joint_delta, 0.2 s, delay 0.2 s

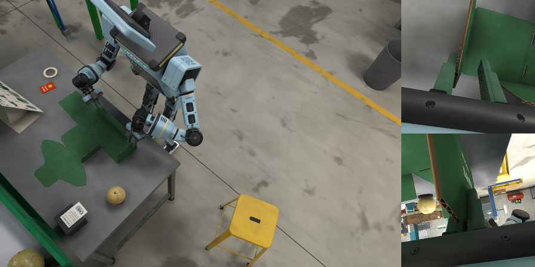R joints 28 18 -17 117 69 -89 130, 379 -65 121, 1 80 -60, -100 1 0, 3. L joints 48 49 -47 133 37 -96 61, 412 226 123, 42 -1 -91, -1 -100 1, 30. Torso joints 480. Base. Camera 772 907 1647, -40 -25 -88, -67 74 9

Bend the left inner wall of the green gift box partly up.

R502501496497496497501497 L488556578548602520517536 B500500500
